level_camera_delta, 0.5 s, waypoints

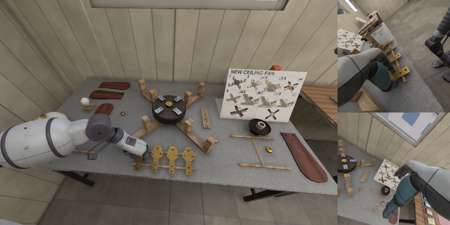R 391 103 218, 0 100 0, 16 0 99, 119, tips 21 -14 152, 30 130 154, 6 130 155. L -143 594 232, 0 100 2, -100 0 8, 9, tips 22 -37 152, 23 -79 153, 9 -54 86. Base. Camera 613, 0 75 67, 100 0 0

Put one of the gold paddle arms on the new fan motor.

R500500500 L501468505500499500491t502478493i504523493m500499494
